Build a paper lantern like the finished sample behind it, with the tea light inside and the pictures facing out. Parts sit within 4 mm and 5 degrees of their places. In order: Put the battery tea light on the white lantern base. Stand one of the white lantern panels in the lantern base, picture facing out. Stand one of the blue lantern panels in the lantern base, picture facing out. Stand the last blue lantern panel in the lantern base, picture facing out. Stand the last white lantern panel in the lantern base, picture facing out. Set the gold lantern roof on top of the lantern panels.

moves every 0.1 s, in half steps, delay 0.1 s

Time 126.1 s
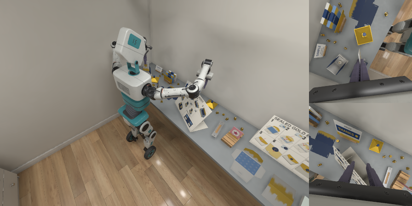C548 R613707489508599512583501444046e567659420 L470704602500600499472499404002e396645590

R595542517508520491500 L503514604502464499500e533510510
R590550518508520491500 L502520603502464499500e537512509
R585558515508522491500 L504524596503464500500
R579564514509522488500 L505530590503464500500
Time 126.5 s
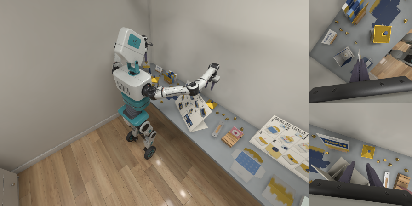C548 R633716493515597517573501432046e570662430 L470707624500600499499499400002e403647592

R571574513509522488500 L505540578503464500500
R560582512509524488500 L504548563502466499500
R547590509509524488500 L504548540502474499500
R538594506506524488500 L502542519502482499500
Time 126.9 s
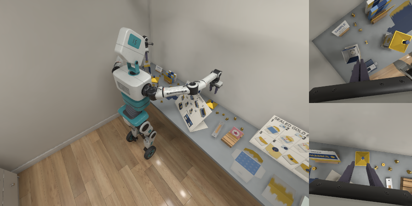C548 R648732496525595519560500420046e572669438 L471716641500600499526499403002e413653594

R527594505506522488500 L502524506503490500500
R518590504507520489500 L500508500
R510574500504516492500e500522500 Le501500502
R504552499502510493500e501512502
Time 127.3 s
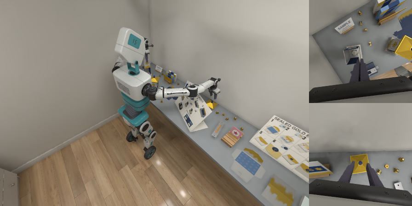C548 R655752497535592518546500411046e572678439 L471722644500600500534500406002e414656595

R500526503
R499510498502502499500
hold
R500498500
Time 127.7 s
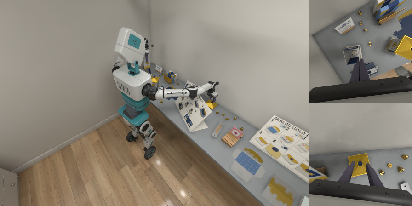C548 R655759497539591518541500409046e573679439 L471722644500600500534500406002e413656595

hold
hold
hold
R501498502
hold
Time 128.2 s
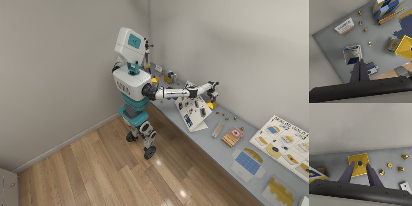C548 R655759497539590518541500409046e573679439 L471722644500600500534500406002e413656595

hold
hold
L501526502500498500500e501504502
L501556502e499516506
L501582502e499528508
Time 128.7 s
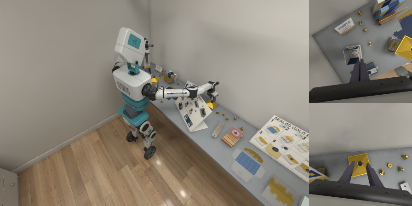C548 R655759497539590518541500409046e573679439 L471724644500600500535500406002e414656595

L501594502
R500500500 L501590502499498498500
L502578503
L499558506
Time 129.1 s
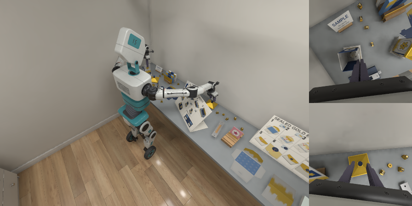C548 R655759497539590518541500409046e573679439 L471743644500600500535500406002e414664597

L498538507
L498518504
hold
L500500500
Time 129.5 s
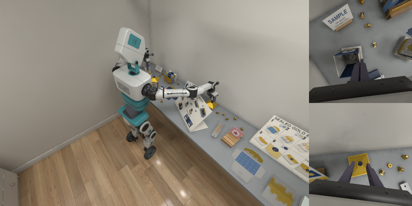C548 R655759497539590518541500409046e573679439 L471752645500600500536499407002e415669598

hold
hold
L498502501
L500506503
L500510503
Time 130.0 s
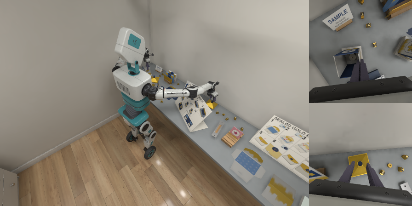C548 R655759497539590518541500409046e573679439 L471752645500600500536500407002e415669598

L500510500
L500508500
L500510500
L500514500
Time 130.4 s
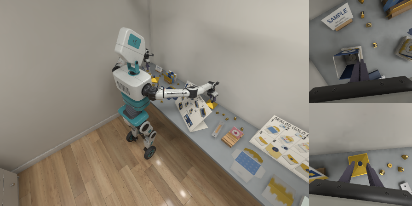C548 R655759497539590518541500409046e573679439 L471754645501600500536499407002e415670598

L498518501e507498499
L498522501e507500499
L501524502e507508499
L501510502
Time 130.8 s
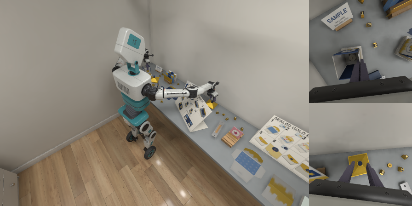C548 R655759497539590518541500409046e573679439 L471755645501600500536499407002e415670598

hold
hold
hold
L501500502501500502527
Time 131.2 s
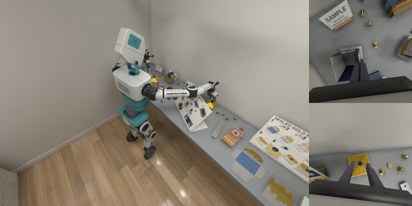C548 R655759497539590518541500409046e573679439 L471757645500600500536499407002e416670598

hold
hold
hold
hold
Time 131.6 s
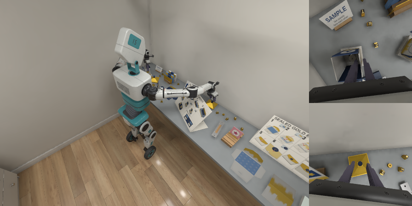C548 R655759497539590518541500409046e573679439 L471757646500600500536500407029e416670598

hold
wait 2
R501520502
R505540503498500501500
R509548505
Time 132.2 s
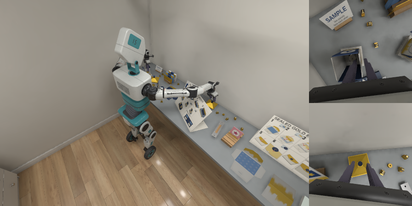C548 R656760497539590518541500409046e573680440 L471757646500600500536500407029e416670598

R512540506
R508522504
hold
hold
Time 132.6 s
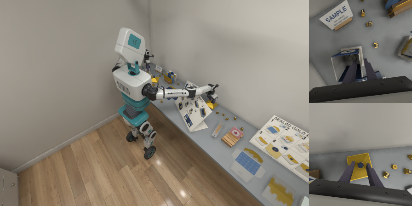C548 R657769498538591517541500409046e572686446 L471757646500600500536500407029e416670598

R502500499500500500467
R502500499
hold
hold
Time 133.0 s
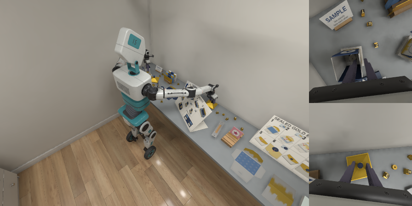C548 R658769498538591517541500409031e572686446 L471757646500600500536500407029e416670598

hold
hold
R500500500500500500492
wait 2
R500476500 L499478498
R497450500 L499456498
